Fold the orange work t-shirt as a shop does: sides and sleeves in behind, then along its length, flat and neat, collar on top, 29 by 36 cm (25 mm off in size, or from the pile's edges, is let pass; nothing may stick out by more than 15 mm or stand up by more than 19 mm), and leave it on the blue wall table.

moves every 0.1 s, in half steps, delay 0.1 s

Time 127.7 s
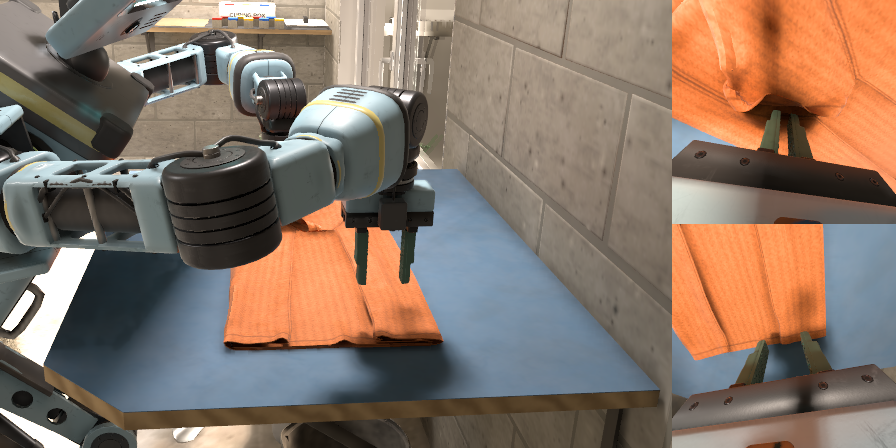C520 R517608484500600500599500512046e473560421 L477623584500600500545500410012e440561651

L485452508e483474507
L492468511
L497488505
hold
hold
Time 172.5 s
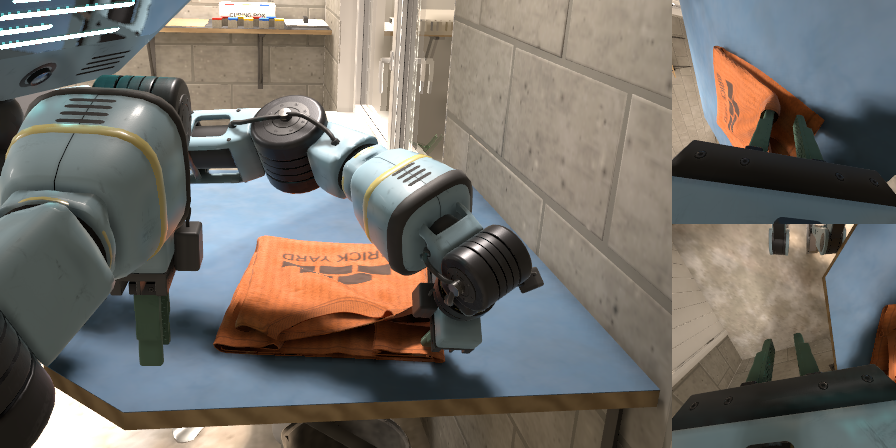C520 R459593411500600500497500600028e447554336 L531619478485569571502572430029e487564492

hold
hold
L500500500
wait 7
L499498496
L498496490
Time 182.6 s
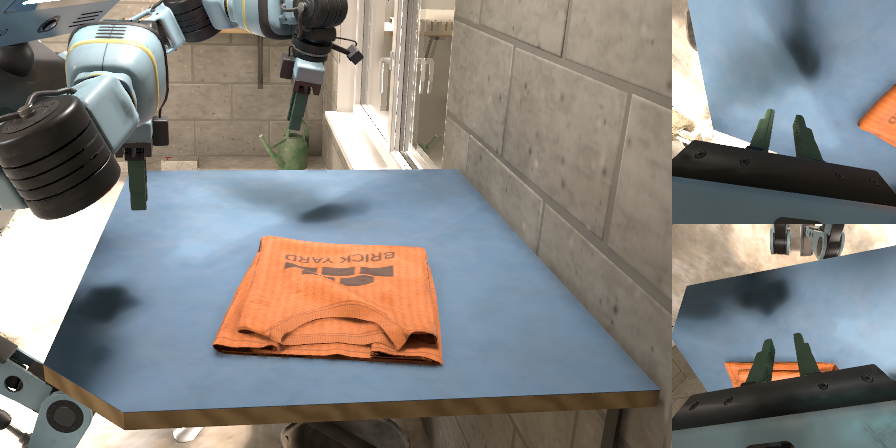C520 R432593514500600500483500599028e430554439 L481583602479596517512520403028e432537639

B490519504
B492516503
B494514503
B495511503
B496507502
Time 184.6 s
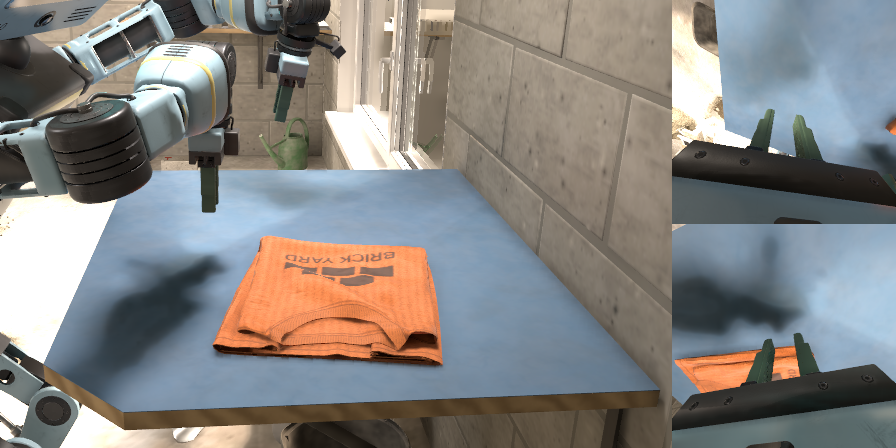C520 R456603539499600500500500600028e433560465 L475583616479596517514520403028e425537652

R571534527502510498500e513514540
R554534520e509514531
R543538515
R539538514
R526520510
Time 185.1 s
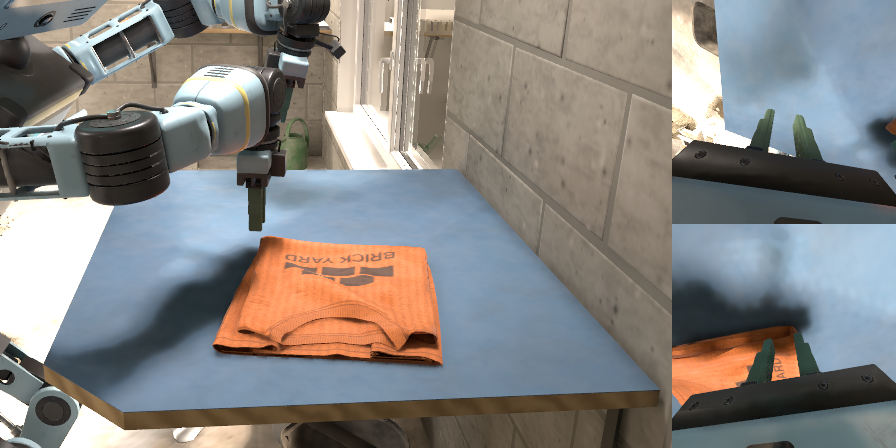C520 R472613544499600500505500600028e437564476 L475583616479596517514520403028e425537652

hold
hold
hold
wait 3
R502500500
hold
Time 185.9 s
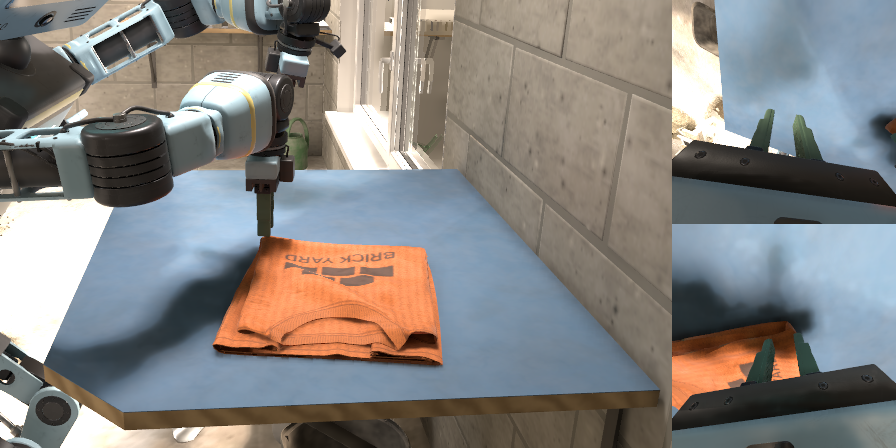C520 R474615545500600500505500600028e437566478 L475583616479596517514520403028e425537652

hold
hold
R500502500
R498506500
R498510500
R498512500
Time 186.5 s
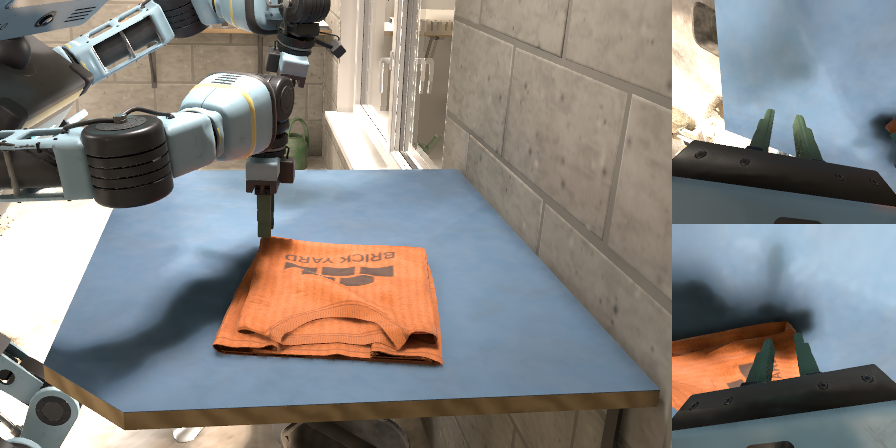C520 R474616545500600500505500600028e438566478 L475583616479596517514520403028e425537652

R500512500
R500512500
R500510500
R500512500
R500512500
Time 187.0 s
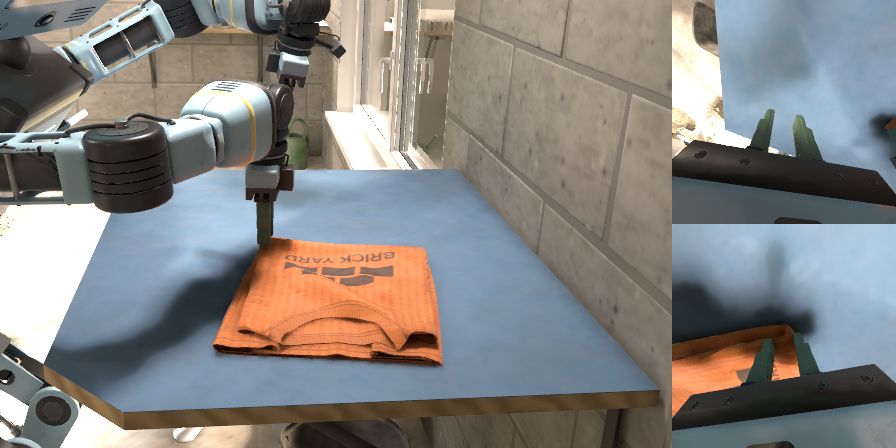C520 R474619545500600500505500600028e438568478 L475583616479596517514520403028e425537652

R500512500
R500512500
R500512500
R500512500
R500510500
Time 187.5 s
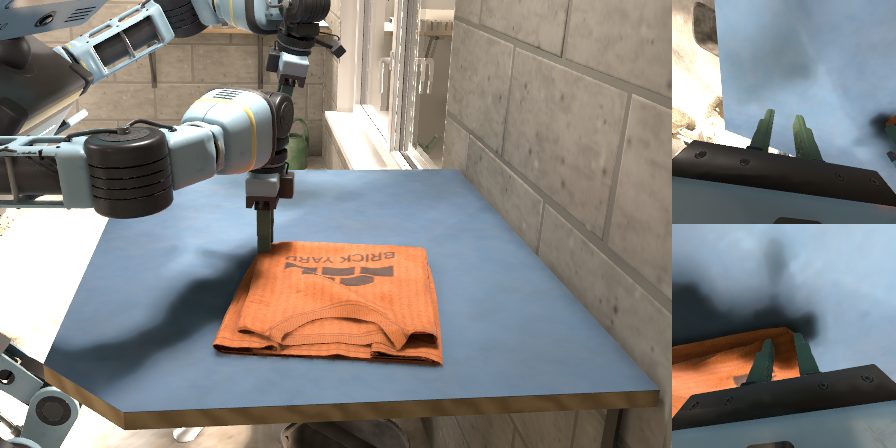C520 R474622545500600500505500600028e438569478 L475583616479596517514520403028e425537652

R500510498
R500512498
R500514500
R500514500
R500512500
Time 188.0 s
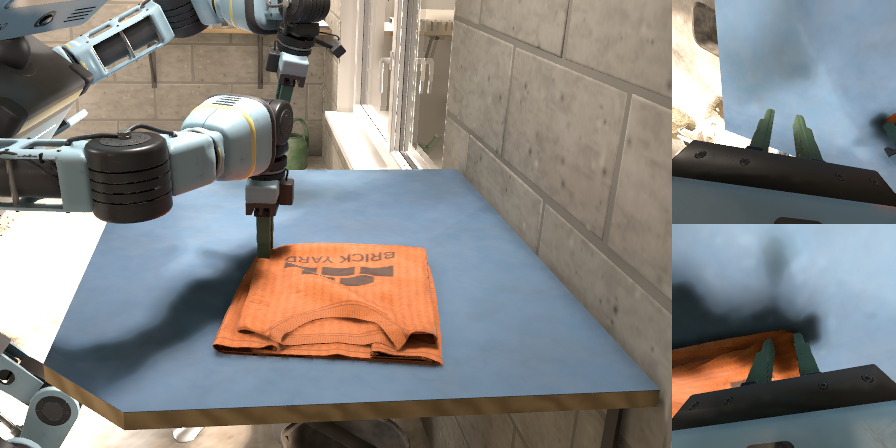C520 R474625545500600500505500600028e438571477 L475583616479596517514520403028e425537652

R500500500
hold
hold
hold
hold
hold
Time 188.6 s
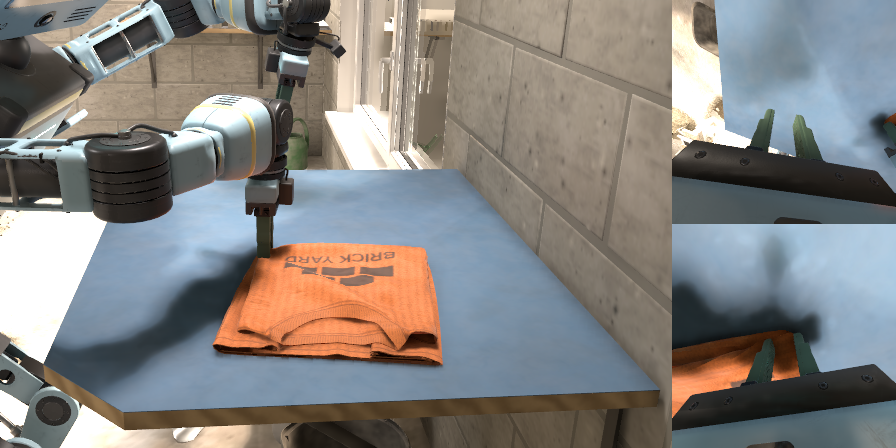C520 R474624545500600500505500600028e438571477 L475583616479596517514520403028e425537652

R502488500
R502474500500500502500
R502460500
R501454492500500500512
R504458465
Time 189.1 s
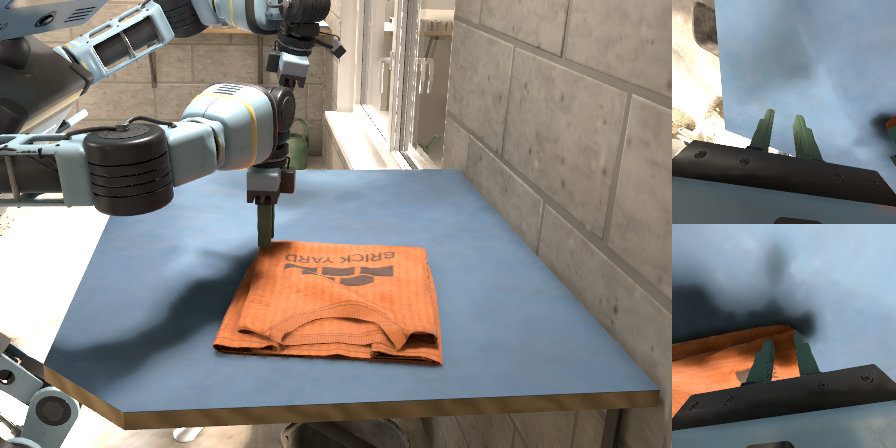C520 R474617545500600500505500600034e438567477 L475583616479596517514520403028e425537652

R508468434500500500516
R508482412
R508496399500500500509
R508502397
R508504397
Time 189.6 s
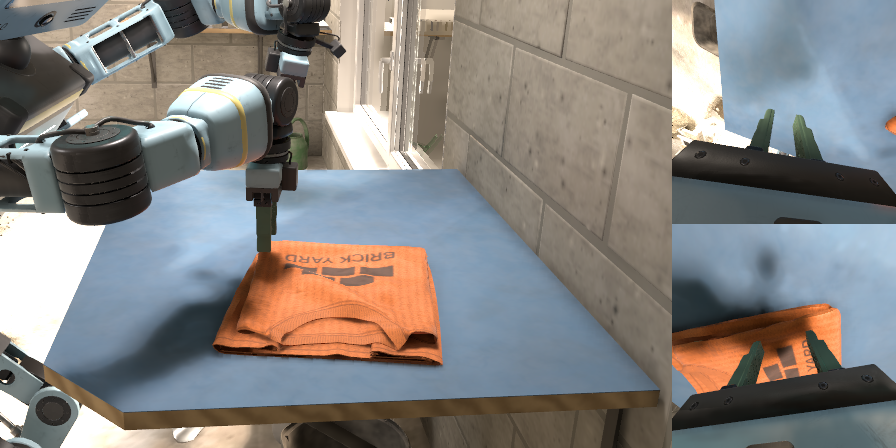C520 R476613524500600500506500600060e434566463 L475583616479596517514520403028e425537652

R509508405
R507512420e474504450
R505514444e483500468
R503512467
R502508486
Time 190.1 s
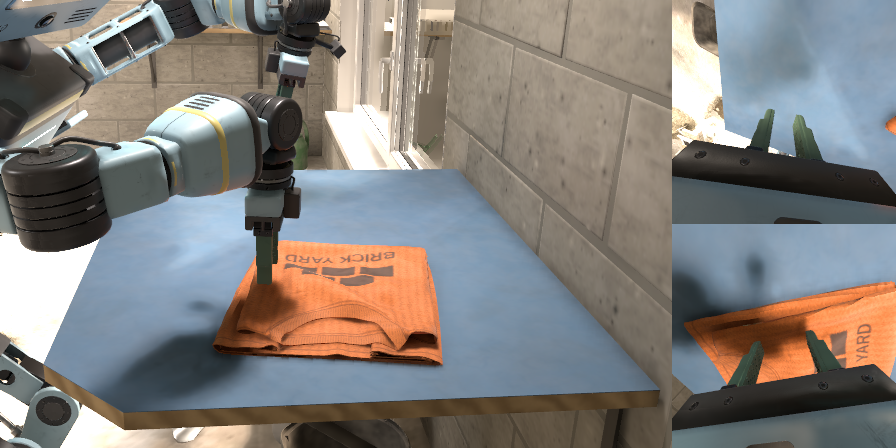C520 R478615504500600500505500600060e426568448 L475583616479596517514520403028e425538652

hold
hold
hold
R500512500
R500524500
R500530500
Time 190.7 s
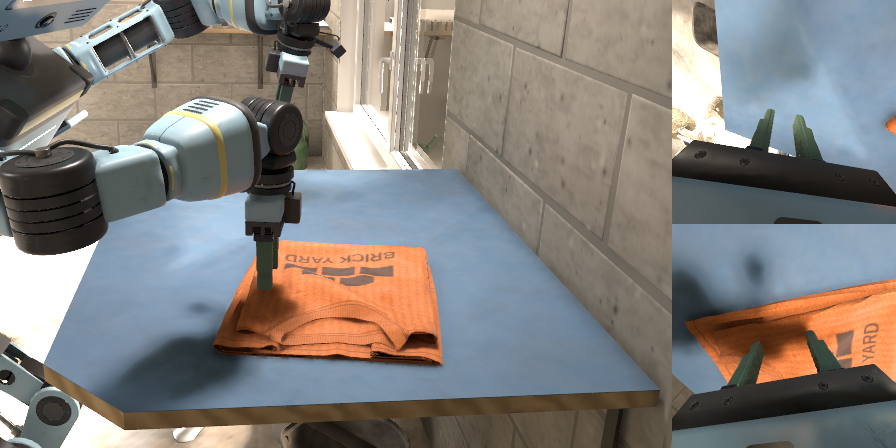C520 R478617503500600500505500600060e426569447 L475583616479596517514520403028e425538652

R500526500
R500518500
R500512500
R500510500
R500508500
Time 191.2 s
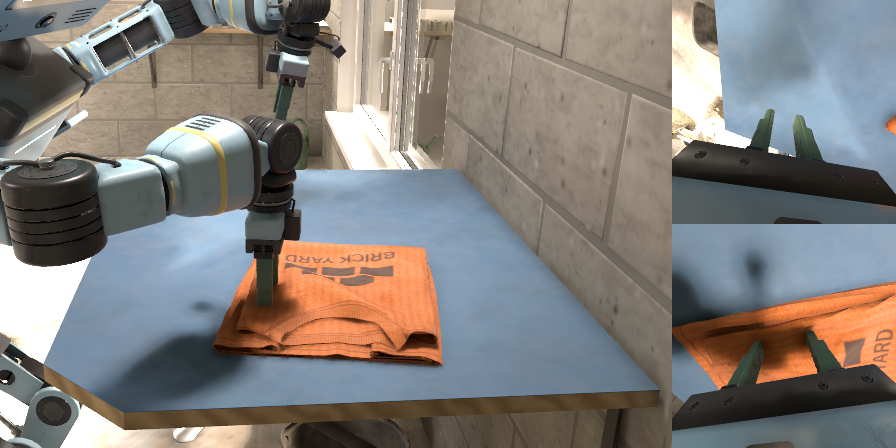C520 R478623503500600500505500600060e426571446 L475583616479596517514520403028e425538652

hold
hold
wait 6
R496500499
R491500497500498498500
R491500495
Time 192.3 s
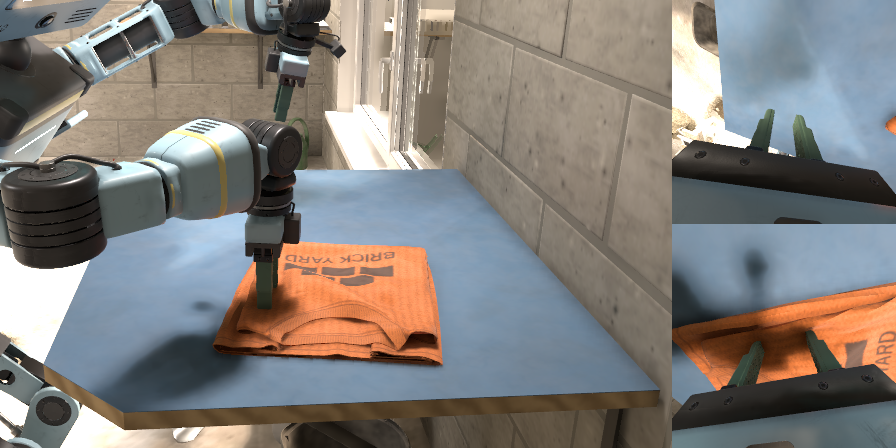C520 R477624503500600500505500600060e426572446 L475583616479596517514520403028e425538652

R491500495
R491500497
R491502497
R493502497
R493500495
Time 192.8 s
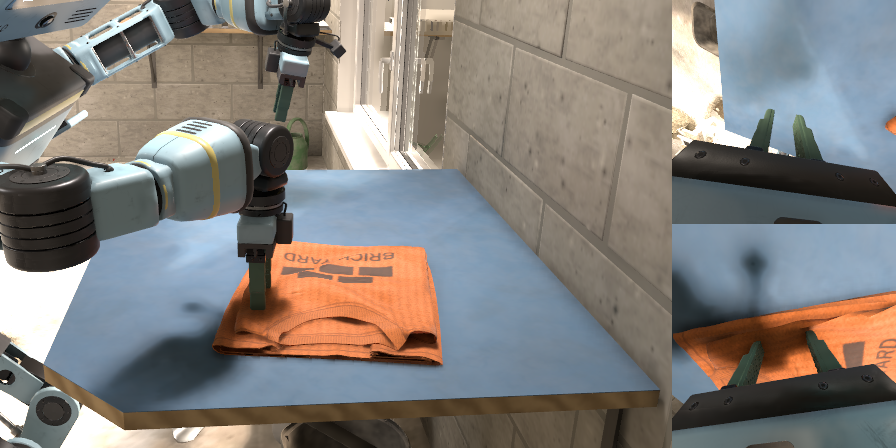C520 R475624502501600500505500600060e424572444 L475583616479596517514520403028e425538652

hold
hold
hold
hold
R498484500498500502500
R500466498498502502490
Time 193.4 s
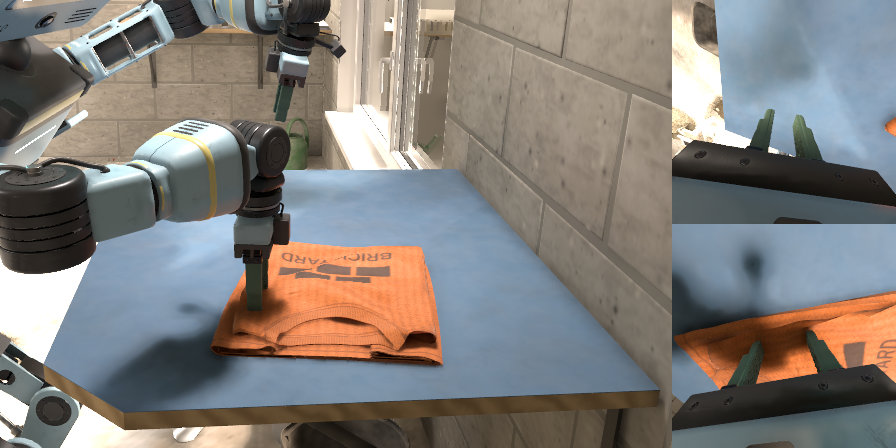C520 R474624501501600500505500600060e424572443 L475583616479596517514520403028e425538652

R504450485
R506446473
R508456462
R508472460
R504488473
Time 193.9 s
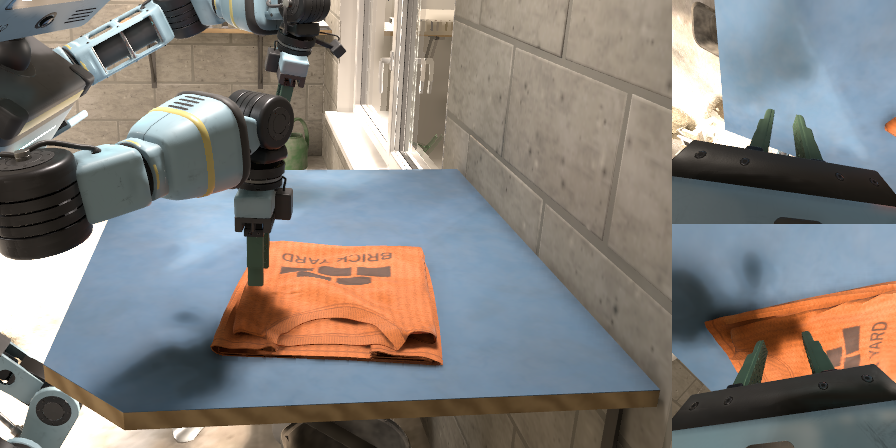C520 R475612496500600499506501600050e422567442 L475583616479596517514520403028e425538652

hold
hold
hold
hold
R500500502
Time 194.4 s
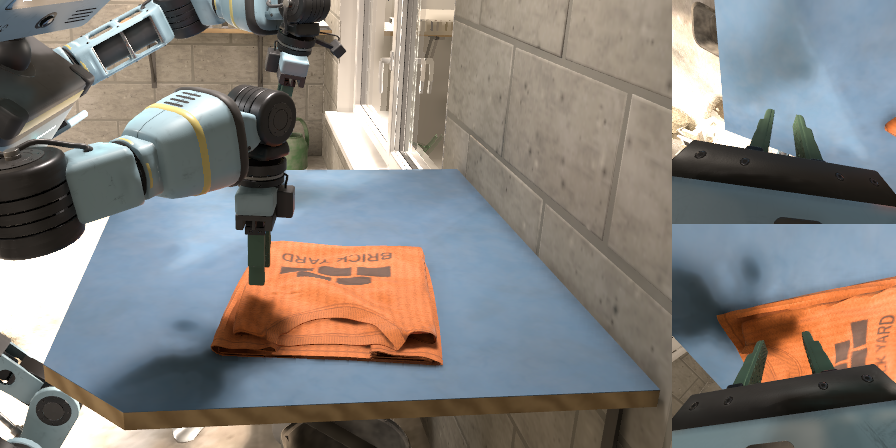C520 R476611493500600499506501600050e421567440 L475583616479596517514520403028e425538652

R499500504 B501498500
R497500507 B502497500
R497500507 B502497499
R497500509 B502496499
R494500511500498500500 B503496499
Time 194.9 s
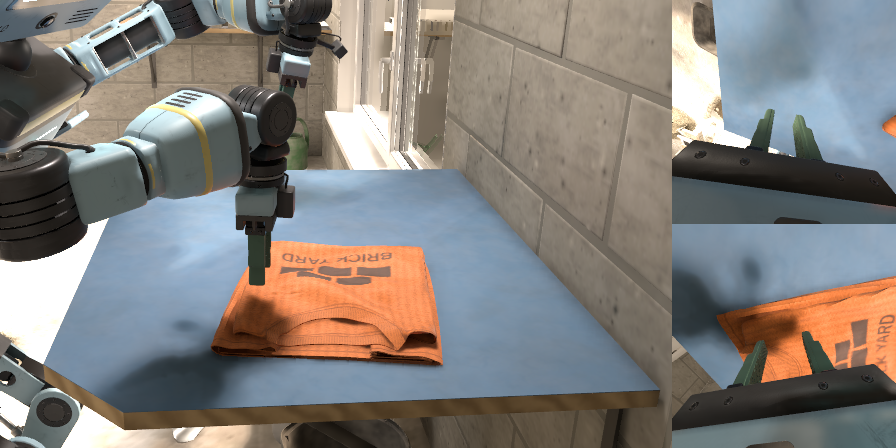C520 R476611493500600499506501600050e422567440 L475583615479596517514520403028e426538651

R494500511 B504495499
R494500513 B504494499
R492500515 B504493499
R490500516e503490506 B505493499
R491500518e503492506 B505492499
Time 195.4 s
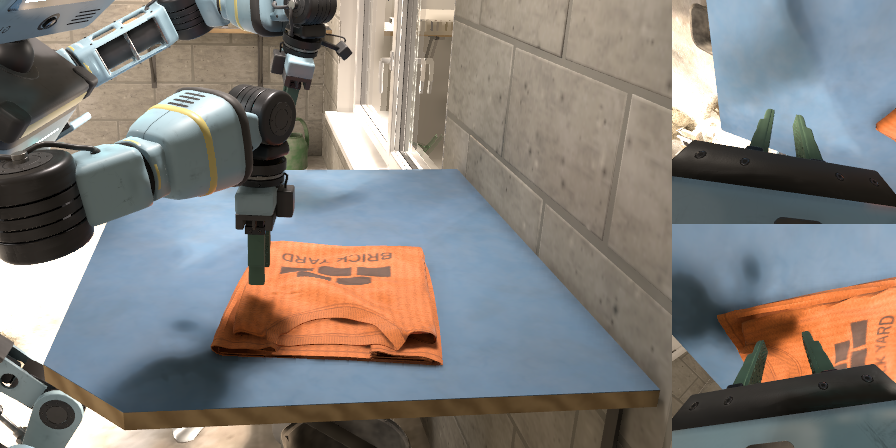C520 R475610493500600499505501600050e425566437 L478583611479596517514520403028e428537647

R493500519 B505491499
R489502522 B506490498
R487500522 B507490498
R488500524 B507490498
R488500526500498502500 B507489499
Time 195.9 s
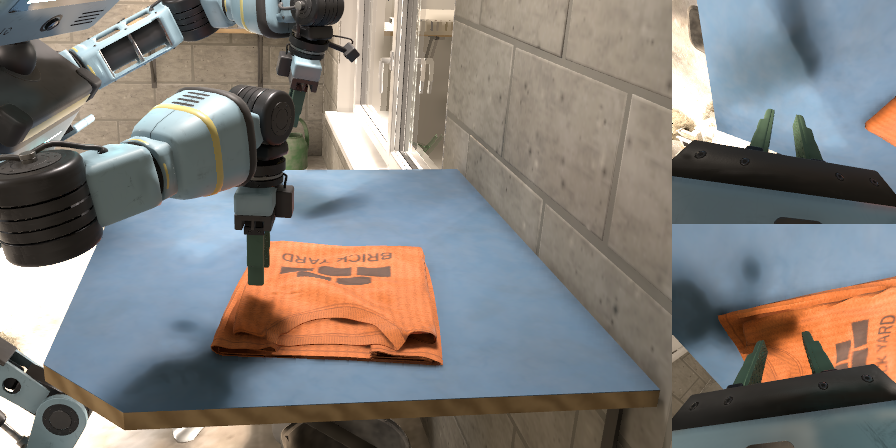C520 R476610492500600499506501600050e428566434 L481583605479596517513520403028e431537643

R488500528 B507488499
R486500527 B508488498
R486500527 B508488497
R487500531 B508487498
R485500531500498500500 B508487498
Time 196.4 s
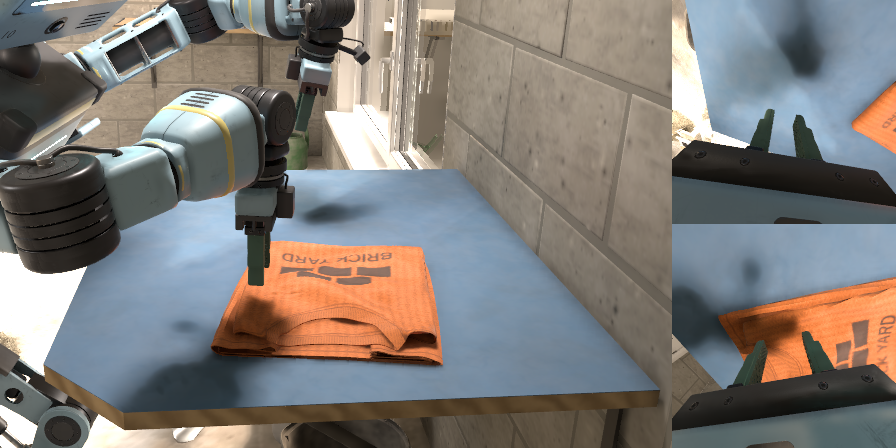C520 R476610492499600499506501600050e433565430 L485583598479596517512520403028e436537636

R485500531 B509487498
R485500531 B509486498
R485502533 B509486498
R485500533 B509486498
R483500533 B510485497
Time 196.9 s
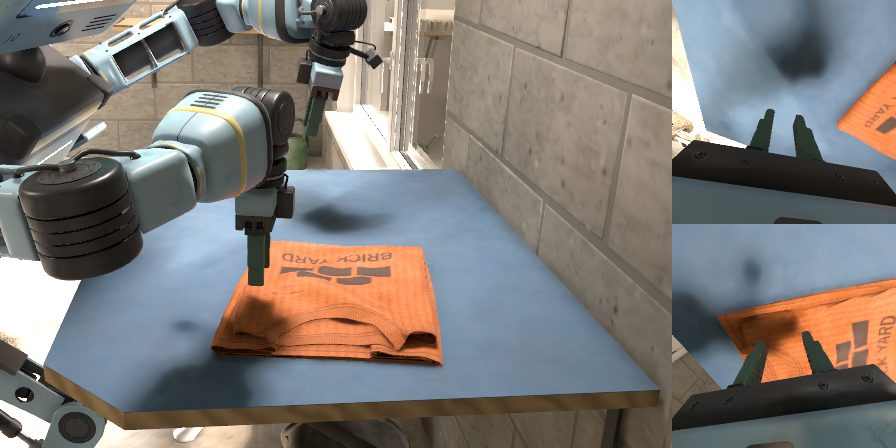C520 R476611492499600499506501600050e439565426 L490583589479596518512520403028e441537627

R483500533500498500500 B510485497
R485500531 B510485498
R483500533e510488523 B509486498
R483500535e510490523 B509485498
R483500535 B509485497
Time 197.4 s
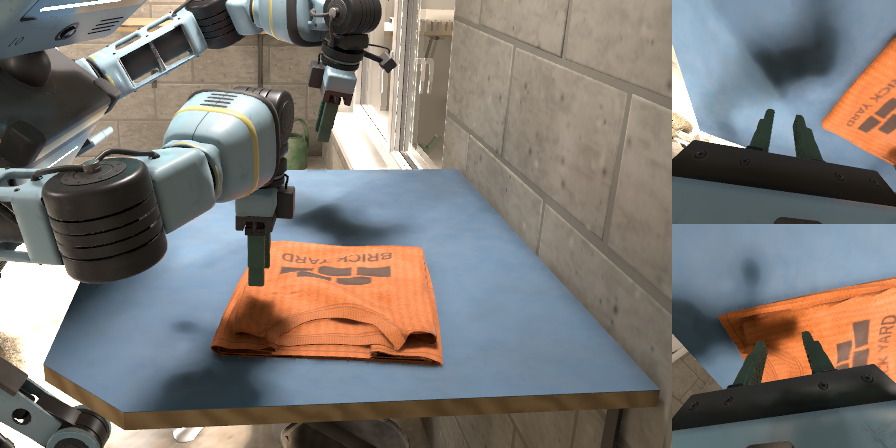C520 R476610492499600499506501600050e446564423 L495583579480596518511520403028e446537618

R483502533502498500500 B510485498
R485500533 B510486498
R485500533 B509486498
R483500533 B509486497
R483500531 B509486497
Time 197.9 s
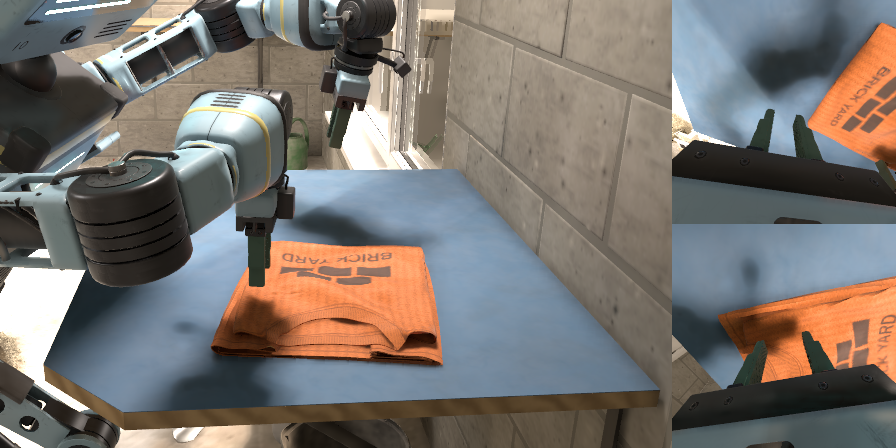C520 R476610492499600500506500600050e452563420 L500583570480596518510520403028e452537609

R485500531500498500500 B509486498
R487500531 B508487498
R486500529 B508487498
R486500529 B508488498
R486500527 B508488498
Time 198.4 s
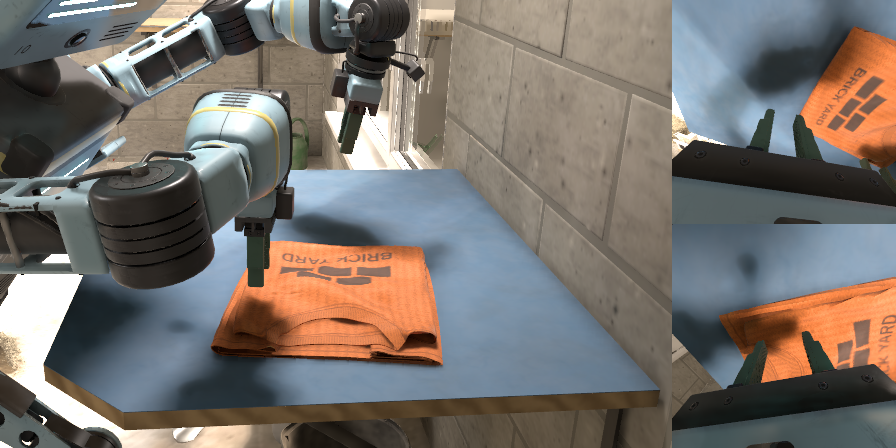C520 R476610492500600500506500600050e458563418 L505583561480596518509520402028e457537601

R488500526 B508488498
R488500526500498500500 B507489498
R488500524 B507489499
R488500524 B506490499
R489500522 B506491499
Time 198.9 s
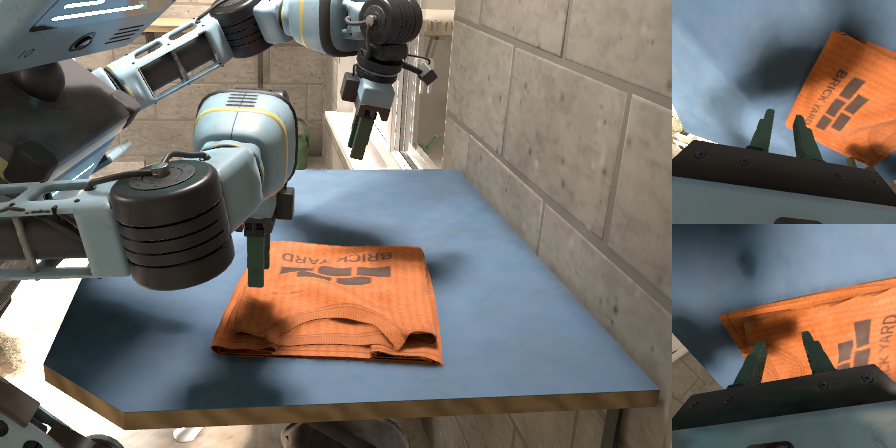C520 R476610492500600500505500600050e463563417 L509583553480596518508520402028e462537593

R491500520 B506491498
R491500518 B505492498
R493500517 B505492499
R493500517 B505493499
R494500515 B504494499
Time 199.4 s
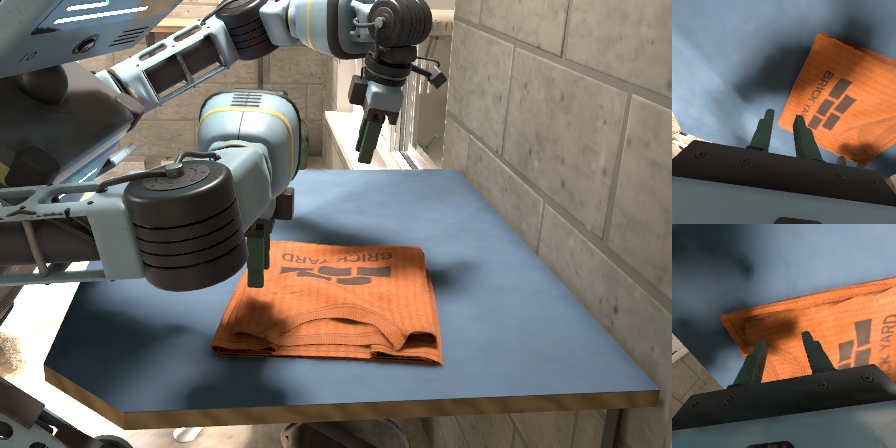C520 R476610492500600500506500600050e466562416 L511583549480596518508520402028e464537588

R494500511500498500500 B503495499
R494500511 B503495499
R495500509 B503496499
R497500507e500490510 B502497500
R497500507 B501498500
